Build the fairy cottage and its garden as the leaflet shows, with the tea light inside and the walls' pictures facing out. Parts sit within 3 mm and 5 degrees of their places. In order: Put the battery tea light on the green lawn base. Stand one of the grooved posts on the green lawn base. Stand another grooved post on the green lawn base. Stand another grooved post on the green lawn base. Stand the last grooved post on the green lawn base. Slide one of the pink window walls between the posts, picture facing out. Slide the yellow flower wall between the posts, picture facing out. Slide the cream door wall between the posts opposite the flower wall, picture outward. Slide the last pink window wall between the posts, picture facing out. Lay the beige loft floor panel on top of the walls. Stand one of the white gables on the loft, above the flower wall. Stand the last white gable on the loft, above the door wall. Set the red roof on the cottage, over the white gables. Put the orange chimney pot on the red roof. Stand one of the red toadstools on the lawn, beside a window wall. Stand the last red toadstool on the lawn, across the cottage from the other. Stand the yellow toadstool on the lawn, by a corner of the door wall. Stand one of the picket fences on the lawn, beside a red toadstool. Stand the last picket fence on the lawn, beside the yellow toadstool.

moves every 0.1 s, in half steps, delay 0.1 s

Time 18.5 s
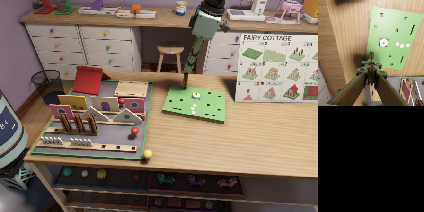C541 R537608443479598506476500403000e450476418

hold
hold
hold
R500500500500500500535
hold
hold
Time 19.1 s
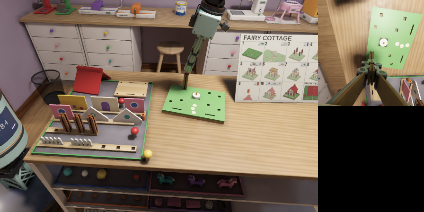C541 R537608443479598506476500403000e450476418

hold
hold
hold
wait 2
R500510500
R500520500
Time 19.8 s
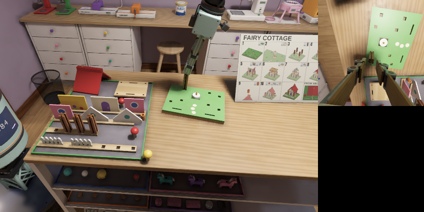C541 R537608443479598506476500403035e450476418

R500528500500502502500
R498528500
R500528500
R500524500
R500520500
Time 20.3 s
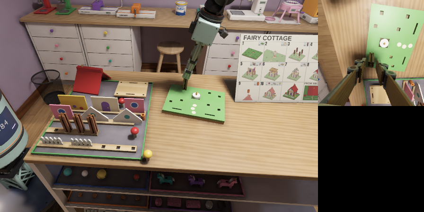C541 R537615443478597506475500403035e452479418

R498514500
R500506500
hold
R500500500500500500465
hold
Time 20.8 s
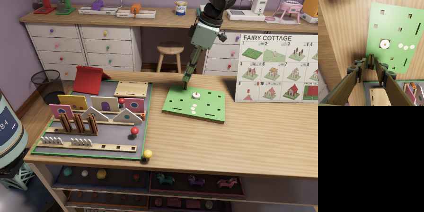C541 R537618443478597506475500403035e453481418

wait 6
R500502500
R500504500
hold
hold
R500504500500500500512
hold
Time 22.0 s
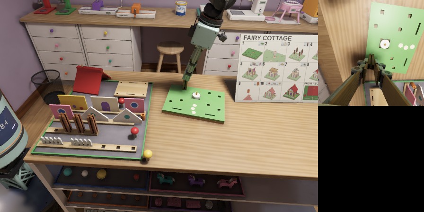C541 R537618443478597506475500403019e453481418

hold
hold
hold
hold
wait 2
R500484500
